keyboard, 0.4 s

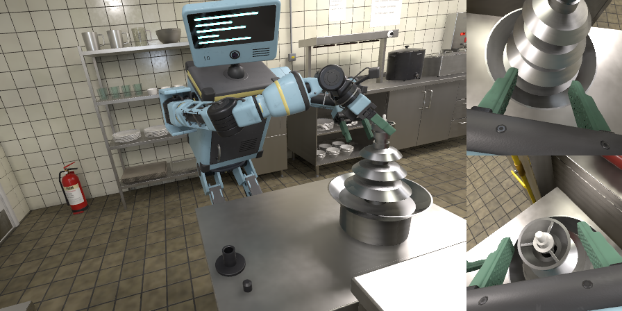R 406 223 713, 72 68 -15, -21 0 -98, 80. L 397 293 837, 6 71 -70, -100 0 -9, 65. Base. Camera 568, -4 35 93, 99 10 0

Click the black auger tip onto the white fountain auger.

R> a31 r3 w6
